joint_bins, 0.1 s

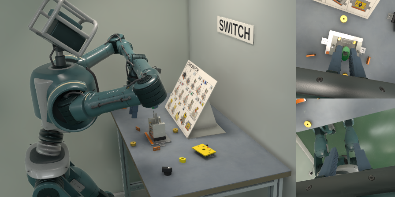R joints 111 41 -89 128 -59 92 -92, 276 -120 1022, -17 -1 -99, 0 -100 1, 33. L joints 108 29 -100 121 83 -82 -86, 414 69 969, 34 1 -94, 3 -100 0, 15. Torso joints 347. Base. Camera 29 -1456 1586, 21 91 -35, 97 -25 -7

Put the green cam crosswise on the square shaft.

128 128 128 128 128 128 128 77 126 127 127 128 126 129 129 1 128 128 128 128
